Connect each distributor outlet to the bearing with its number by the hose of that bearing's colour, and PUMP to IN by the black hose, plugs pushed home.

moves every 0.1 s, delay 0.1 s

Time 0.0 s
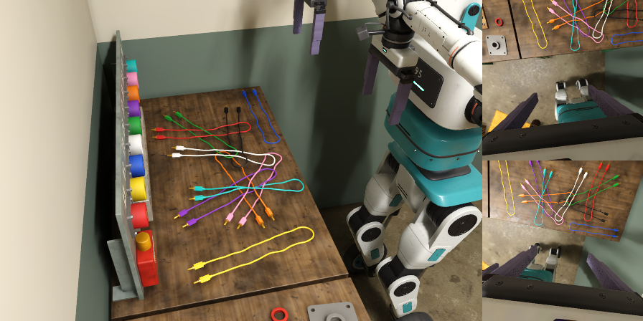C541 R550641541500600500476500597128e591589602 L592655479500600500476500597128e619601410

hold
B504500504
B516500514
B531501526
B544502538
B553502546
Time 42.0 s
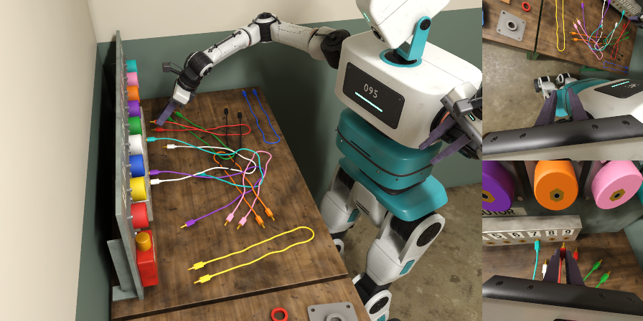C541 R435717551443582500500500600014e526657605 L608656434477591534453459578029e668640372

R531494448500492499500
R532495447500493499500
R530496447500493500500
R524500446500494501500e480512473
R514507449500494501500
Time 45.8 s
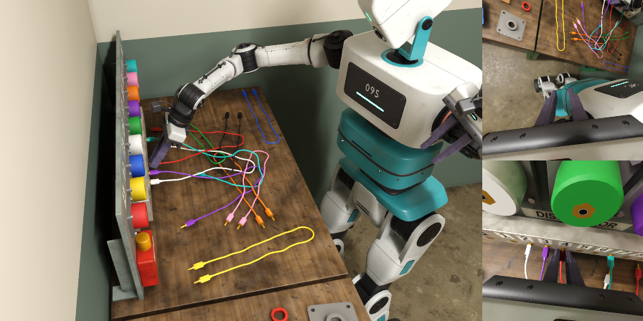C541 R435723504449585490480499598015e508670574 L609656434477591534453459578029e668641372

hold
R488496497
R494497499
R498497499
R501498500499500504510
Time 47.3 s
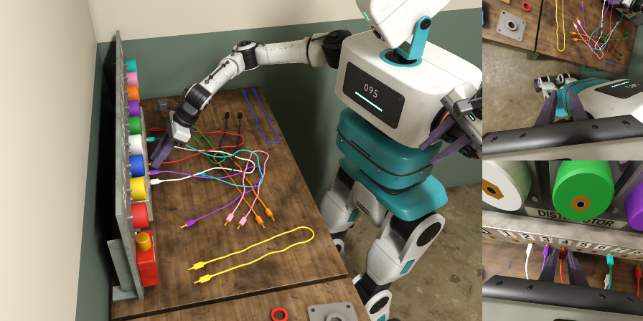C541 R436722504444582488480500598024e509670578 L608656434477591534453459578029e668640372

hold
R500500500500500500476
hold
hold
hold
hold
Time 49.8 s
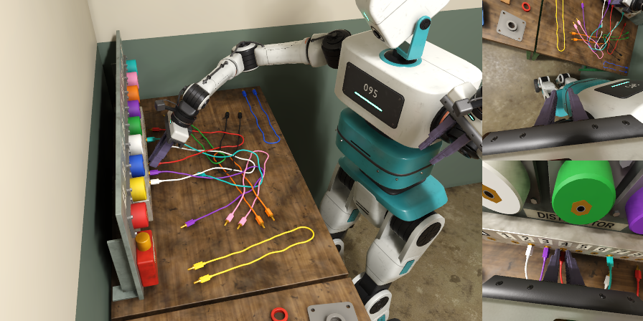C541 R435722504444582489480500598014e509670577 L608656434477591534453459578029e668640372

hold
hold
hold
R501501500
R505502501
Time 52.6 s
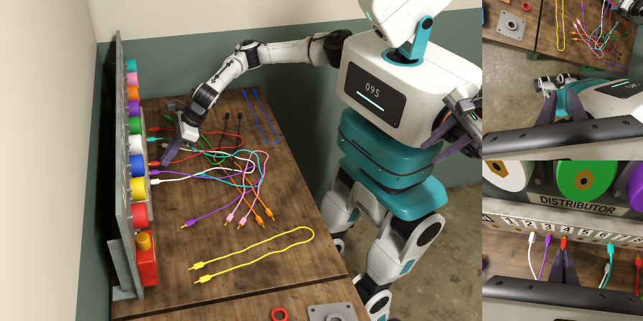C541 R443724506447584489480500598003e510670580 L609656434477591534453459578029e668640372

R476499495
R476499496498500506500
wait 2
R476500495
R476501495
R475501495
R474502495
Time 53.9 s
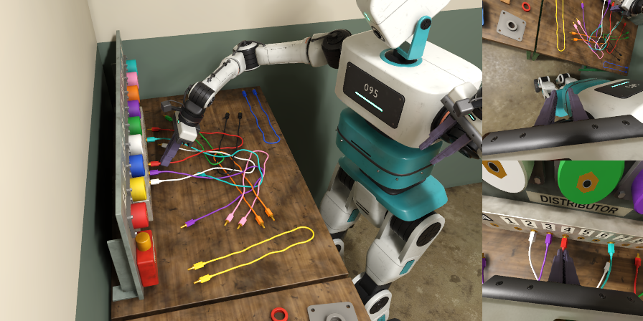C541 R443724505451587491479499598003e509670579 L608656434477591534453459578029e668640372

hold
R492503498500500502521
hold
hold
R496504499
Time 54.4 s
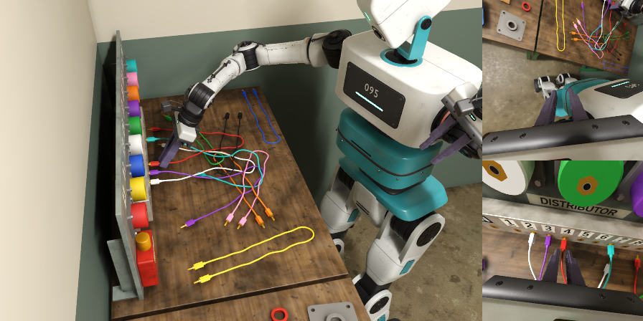C541 R441724505449586491480499598024e509670579 L608656434477591534453459578029e668640372

hold
R497498500499500502500
R491496499498500504500
R489496498498500505500
R490496498498500505500
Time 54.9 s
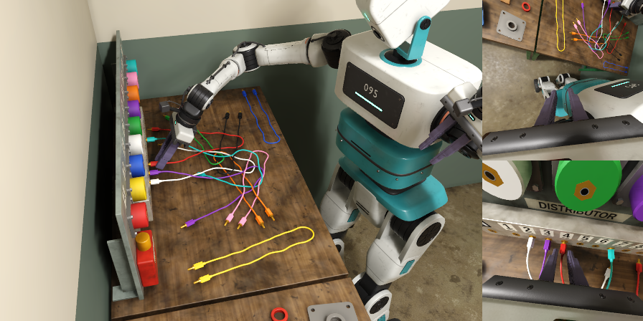C541 R438724505446584489480500598024e510671579 L608656434477591534453459578029e668640372

R493497498499500504500
hold
hold
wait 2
R502500501
R504500501
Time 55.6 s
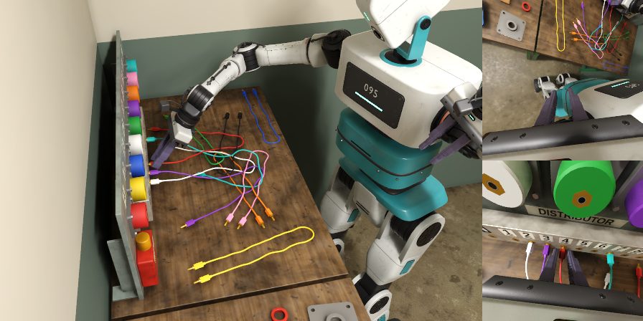C541 R436723504443581488480500598024e510671579 L608656434477591534453459578029e668640372

hold
hold
R500501501
R500501501500500500476
hold
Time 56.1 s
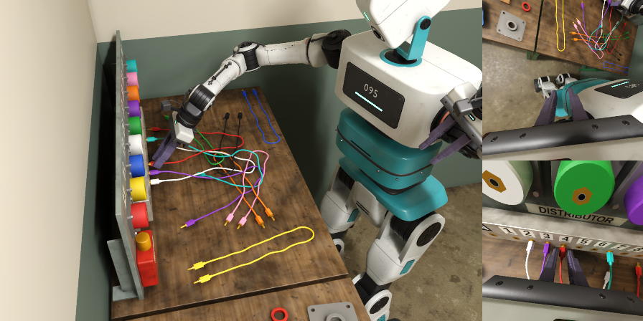C541 R437723505443581488480500598024e510671579 L608656434477591534453459578029e668640372

hold
hold
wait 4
R496500499
R493500498
R490500498
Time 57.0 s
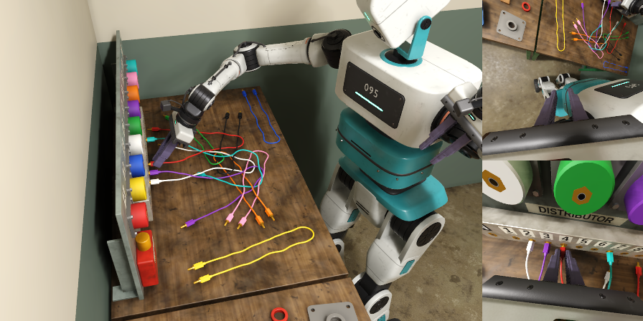C541 R437723505443581488480500598014e510671579 L608656434477591534453459578029e668640372

R487500497
hold
hold
hold
R492500499
R497500500
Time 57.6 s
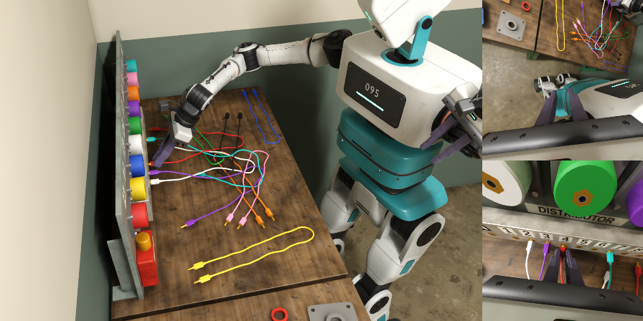C541 R437723505445583489480499598014e510671578 L609656434477591534453459578029e668640372

R501500500
R504500500
R504500500
hold
hold
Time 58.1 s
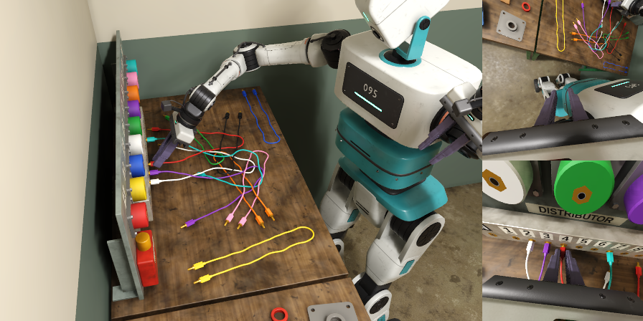C541 R437723505442581488480500598014e510671580 L608656434477591534453459578029e668640372

R508500501
R511500502
R514501503
R514501503
R507500501
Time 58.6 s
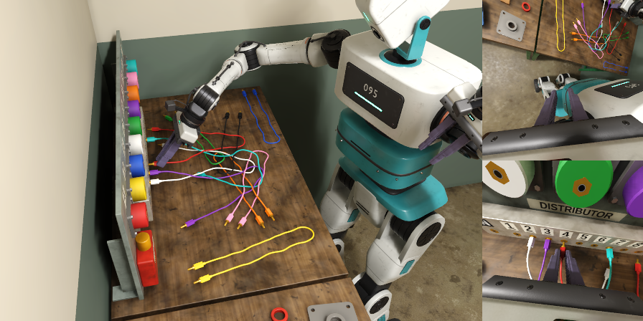C541 R441723505442581488480500598014e511671581 L608656434477591534453459578029e668640372

hold
hold
hold
R498499499500500499500
R495499498500500498500
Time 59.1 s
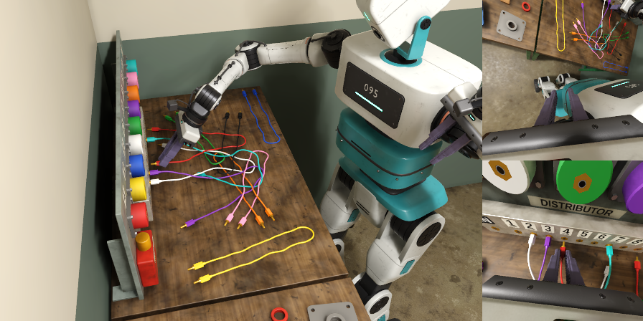C541 R442723506443581488480500598014e512671582 L608656434477591534453459578029e668640372

R493499498
R492500498
R490500498
R490500498
R491499498
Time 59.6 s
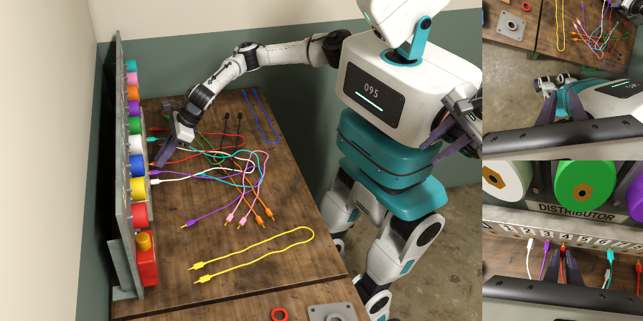C541 R438723505445583489480500598014e510671579 L608656434477591534453459578029e668640372

hold
R492499498
hold
R493499498
R497498500499500503500
R502497501499500504500e503496509
R503497501
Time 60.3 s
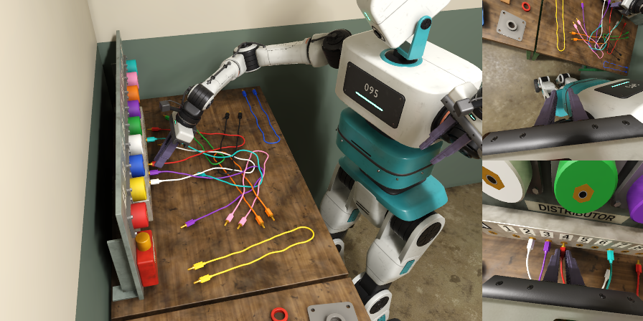C541 R438724505445583489480500598014e510671579 L608656434477591534453459578029e668640372

hold
R500499500
R497499499
R494499499
R492499498
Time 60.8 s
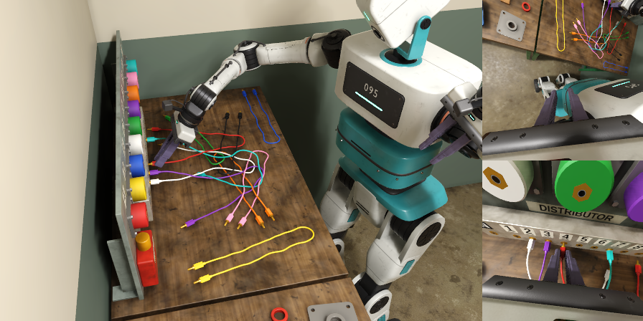C541 R438723505443581488480500598014e510671580 L608656434477591534453459578029e668640372

R491499498
hold
R494499499499499502500
hold
hold
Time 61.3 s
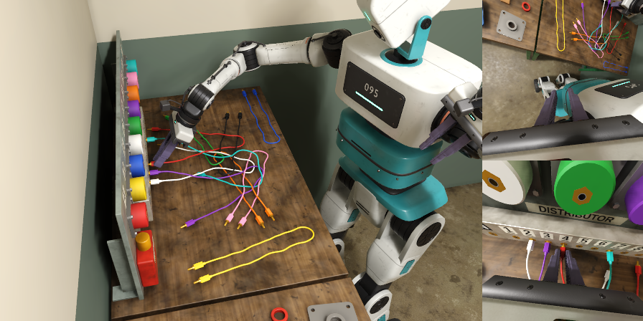C541 R438723505444582488479500598014e510671579 L608656434477591534453459578029e668640372

R491499498
R488499497
R485498497
R484498497
R484498497
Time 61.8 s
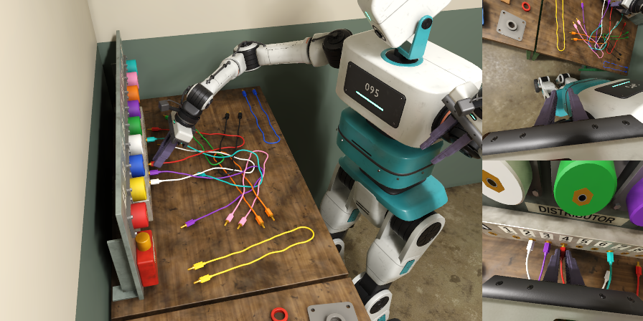C541 R437723505445583489479500598014e510671578 L609656434477591534453459578029e668640372

hold
hold
R484498497498501507500
R484498496497500509500
R483498496497500509500
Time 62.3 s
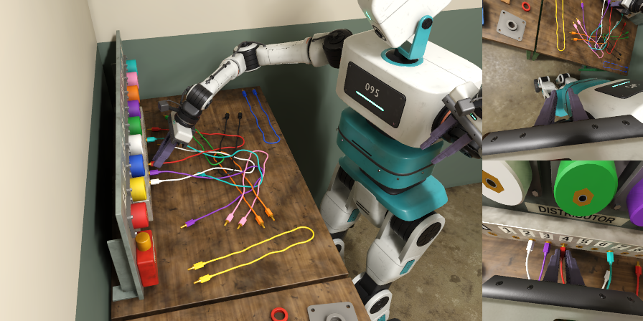C541 R437723505444582489479499598014e509671578 L609656434477591534453459578029e668640372

R483498496497500509500
hold
hold
R483499496498500507500
R483500496497500509500
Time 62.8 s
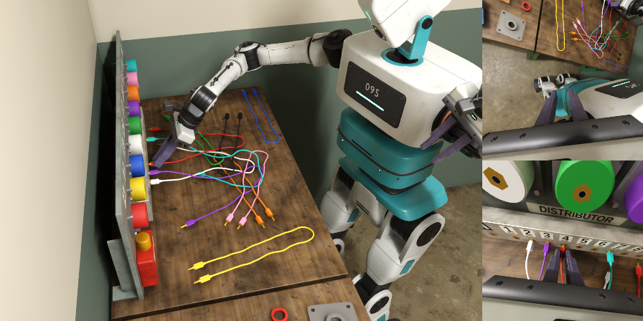C541 R437723505440579488479500598014e510671580 L609656434477591534453459578029e668640372

R483500496497500509500
R483500496
hold
R483501496498500505500
hold
hold
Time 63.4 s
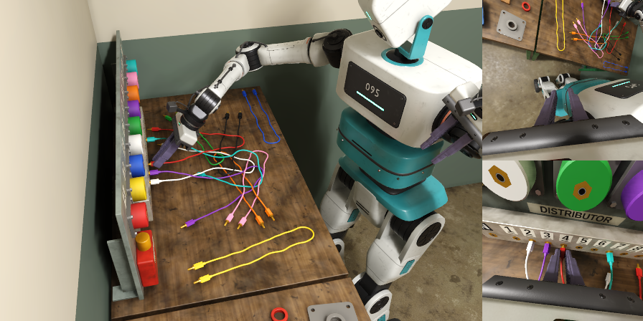C541 R437723504436576487480499598014e511672581 L609656434477591534453459578029e668640372

R483500497499498500500
R484499497500496497500
R484498498500495499500
R484498498499495502500
hold
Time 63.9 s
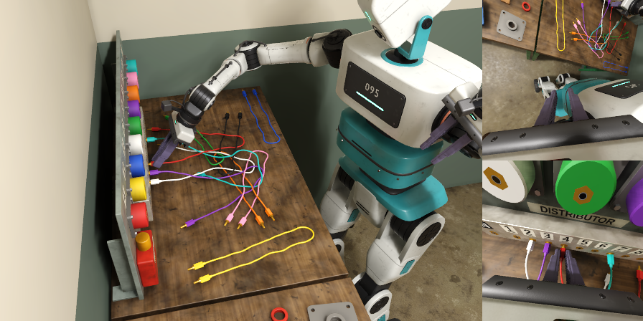C541 R437723504442580485475500597014e511671580 L609656434477591534453459578029e668640372

hold
hold
R485498497499504505500
R485498496499507505500
R485498495499509504500
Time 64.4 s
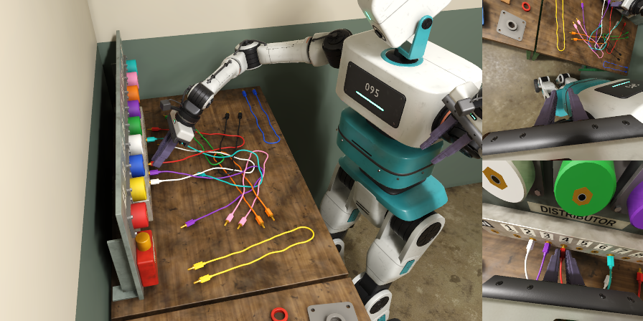C541 R437723505443581485475500597014e511671580 L609656434477591534453459578029e668640372

R485498495498509504500
R485498495498506505500
hold
hold
hold
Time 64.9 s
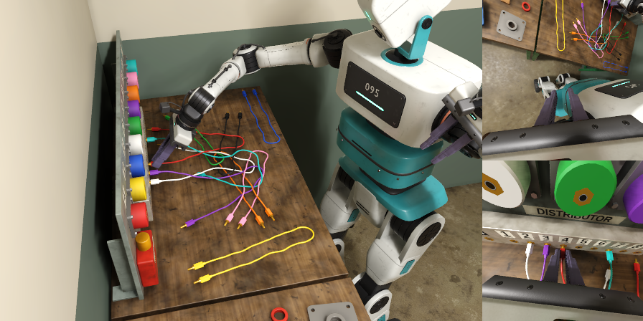C541 R437723504442581493485499599014e509672576 L609656434477591533453459578029e668640372

R490498498498497502500
R495498499498494500500
R498498500499495500500
R501499500499498501510
R501499499499499502507
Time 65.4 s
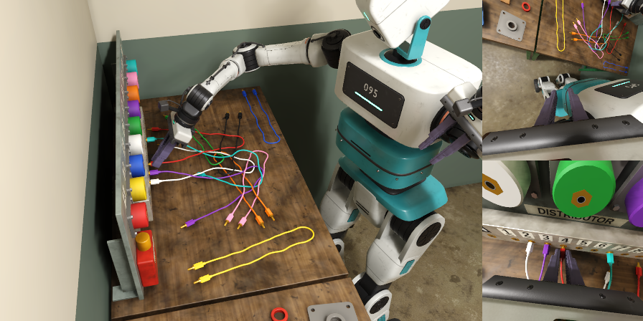C541 R436723505444582488480500598014e510671578 L608656434477591534453459578029e668640372

hold
R501499500
R501501501
R504502501
R508502502501500499500
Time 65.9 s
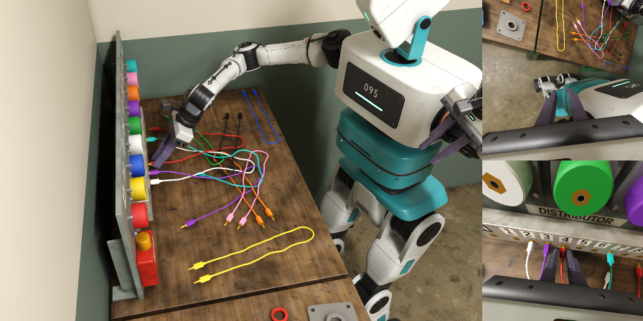C541 R437723504442581487479500598021e510671580 L608656434477591534453459578029e668640372

R511502503
R512502503500500499500
R510503502500500499500
R508502501
hold
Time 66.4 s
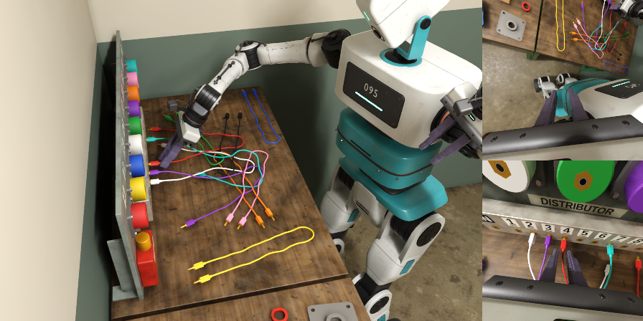C541 R442724506444582488479500598021e512671582 L608656434477591534453459578029e668640372

hold
hold
R500500500500500499479
hold
R500500500500500500500
hold
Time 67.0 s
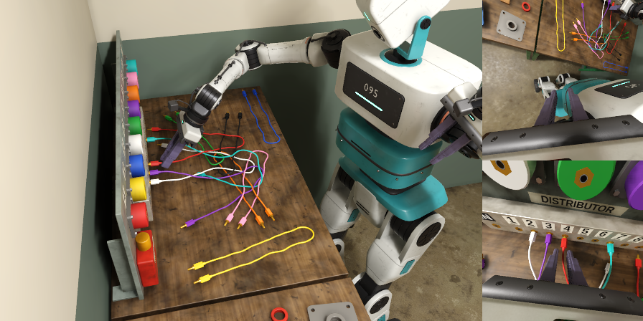C541 R443724506444582488479500598021e512671582 L608656434477591534453459578029e668640372

hold
hold
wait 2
R492500498499500502500
R484500497499500504500e497499495
R476500495499500506500
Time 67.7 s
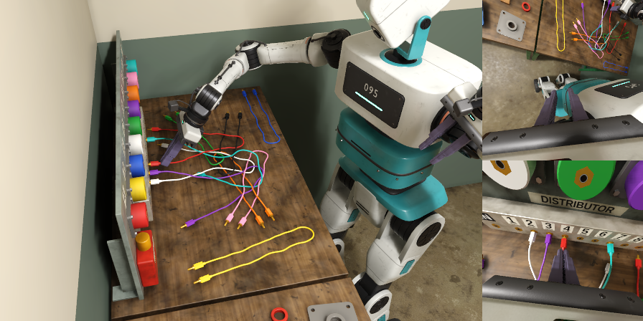C541 R443724506444582488479500598003e512671582 L608656434477591534453459578029e668640372

R469500494498500507500
R469500494
hold
R470501495
R496505499500500499500 B500500500
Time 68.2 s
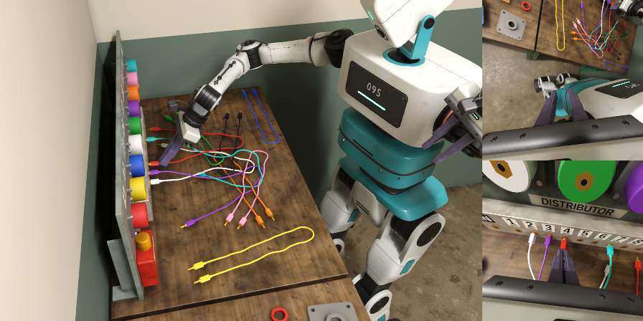C541 R442724505443582488479499598003e511671581 L610656434477591533453459578029e668640372

hold
hold
hold
R492504498
R493503498
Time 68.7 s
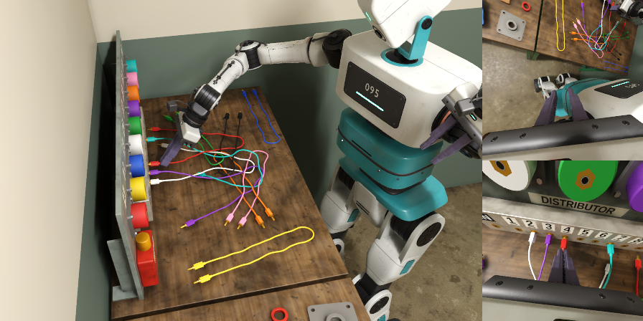C541 R443724506445582489479499598002e511671581 L609656434477591534453459578029e668640372

R494503499
R495503499
R496502500
R497502500
R498501500
hold
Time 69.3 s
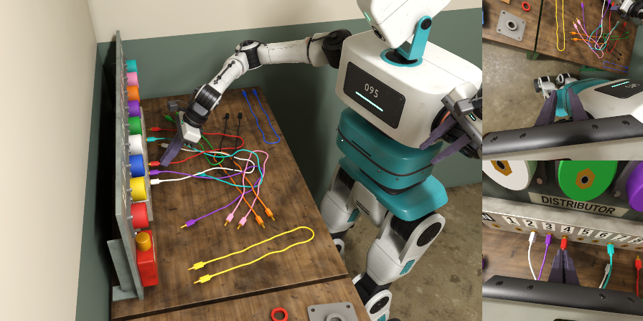C541 R443724506444582488479500598002e512671582 L608656434477591534453459578029e668640372

R498500500500500501510
R499500500500500501506
R500500501
hold
hold
hold
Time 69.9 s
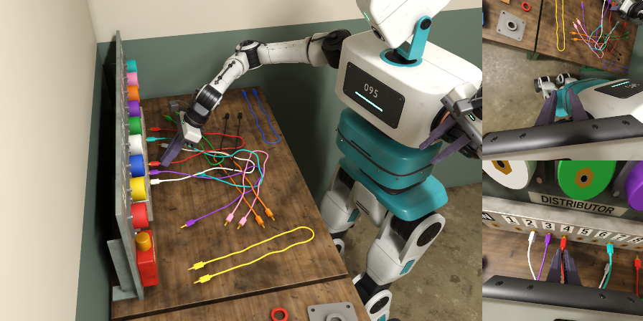C541 R443724506444582488479499598007e512671582 L608656434477591534453459578029e668640372

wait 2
R499501499
R497501499500501500500
R494501498499501501500
R491500498499500502500
R489500498499500502500
R486500497499500503500
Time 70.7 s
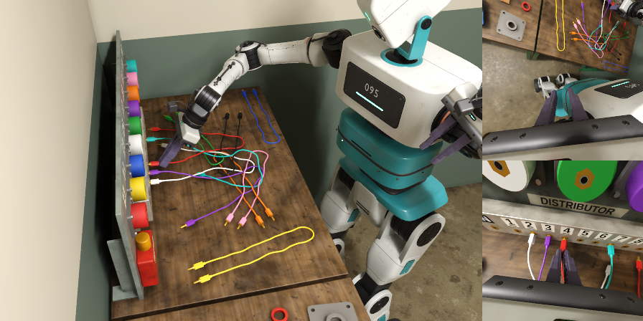C541 R442725505443581488480500598008e512672581 L609656434477591534453459578029e668640372

R483499497499500504500
R481499497
R481499497499500504500
hold
hold
R480498496
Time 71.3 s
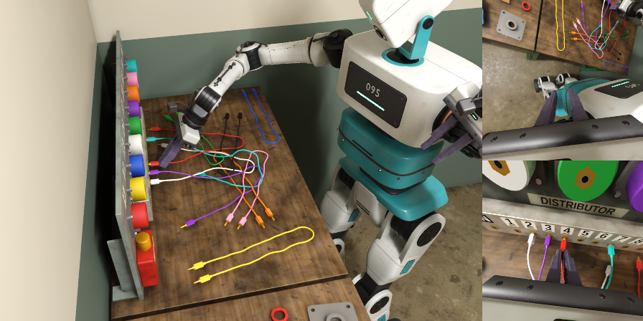C541 R442725505443581488480500598008e511672581 L609656434477591534453459578029e668640372

R478498496
R477498496
hold
R476498496
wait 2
R477496496
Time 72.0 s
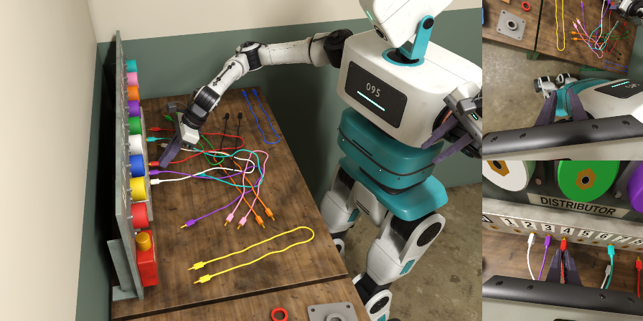C541 R442725505444582489480499598008e511672580 L609656434477591534453459578029e668640372

R478495496
R477495498
R477496499
R481501500
R481502499
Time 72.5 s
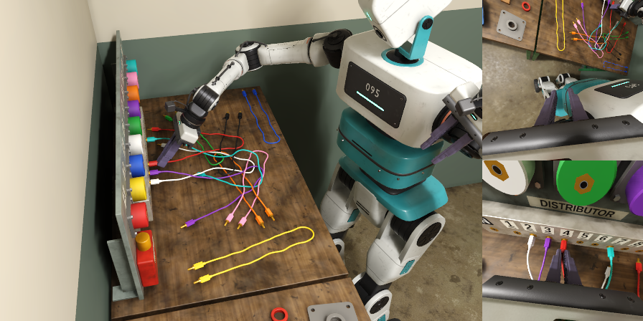C541 R440724505443581488479500598008e511672581 L609656434477591534453459578029e668640372

R482502497
R483502494
R483500494
R483498494
R482499496
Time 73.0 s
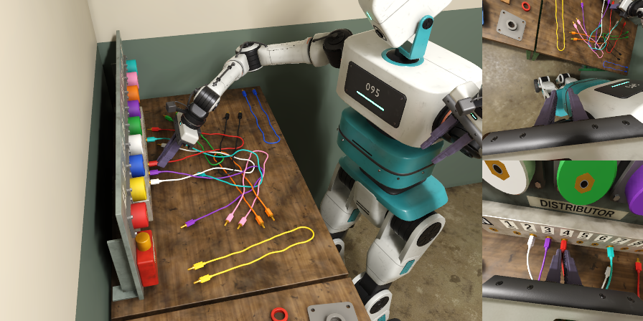C541 R440724505442581489480499598008e511672580 L609656434477591534453459578029e668640372

R482499497
hold
R482499497
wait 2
R489500498499500502500
R495500499499500500500
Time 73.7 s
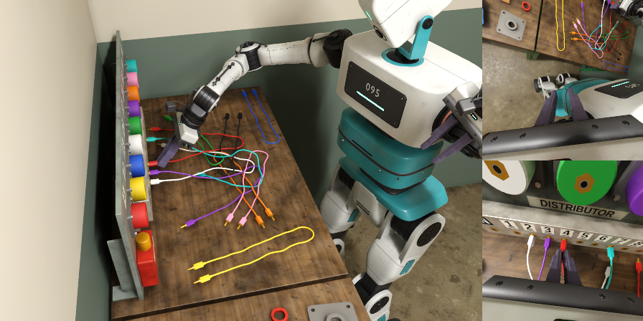C541 R440724505443581488480499598008e511672580 L609656434477591534453459578029e668640372

R498501499500500500500
R501501500500500500520
R501501500
hold
hold
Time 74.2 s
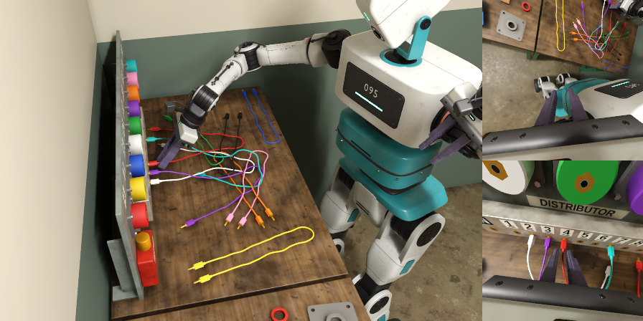C541 R441724505444582489480500598028e511672581 L608656434477591534453459578029e668640372

hold
hold
R505491501e499493503
R511481502
R520472503500504498500
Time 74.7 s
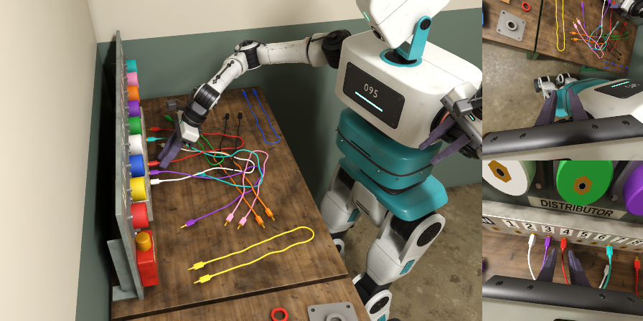C541 R443720506444582489480500598028e511669582 L608656434477591534453459578029e668640372

R529470503500509497500
R532483501501516495500
R533500497501522493500
R539512494500524492500
R545516493500524492500
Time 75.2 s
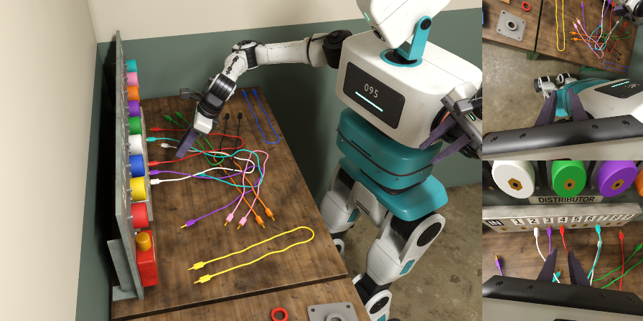C541 R458714506449586503506500600028e509669577 L608656434477591534453459578029e668640372

R544516494499523493500e495510474
R537516494499521494500e495502480
R522518497499514496500e496496489
R509519499e498495498
R501512501
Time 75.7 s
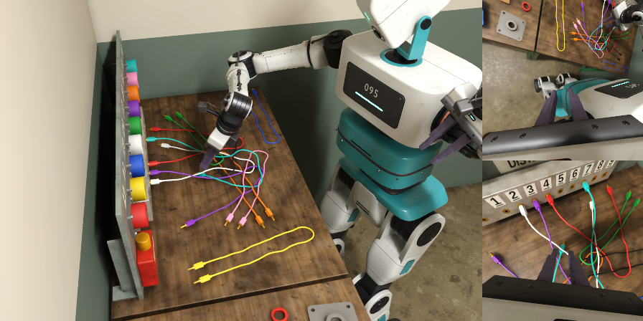C541 R476723503461591517539500592028e506672566 L608656434477591534453459578029e668640372

R500504500
hold
hold
hold
R505500497500501500492
R510500493501502501500e497498490
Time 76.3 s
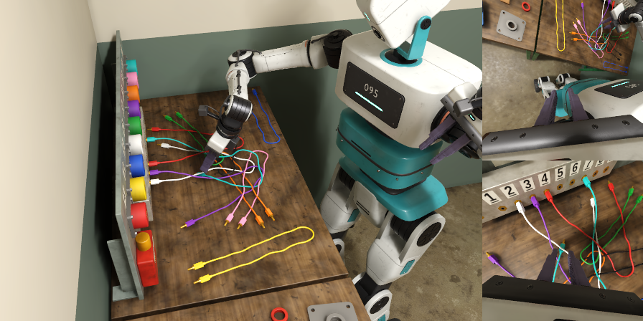C541 R477725503462591517540500592028e506672566 L608656434477591534453459578029e668640372

R516500489501504503500e494492483
R520500486502505504500e492487478
R523501485502505504500e493489474
R522502485502504504500e496495472
R516509489502503503500e497496480
